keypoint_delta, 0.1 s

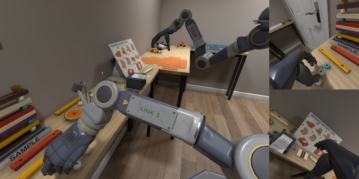R 182 159 980, -8 99 7, -91 -10 40, 96, tips 15 -12 123, 21 106 124, 4 106 125, -13 107 122, -28 104 102. L -191 355 261, -27 94 21, 63 0 78, 33, tips 15 -22 124, 23 -71 126, 6 -71 125, -10 -40 66, -22 -39 60. Base. Camera 412, 1 44 90, 100 -2 0

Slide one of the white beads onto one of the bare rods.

R500500500t500500500i500500500m500500500r500500500 L502500506498500502497500491t500501500i500500500m500500500r500500499l500500499
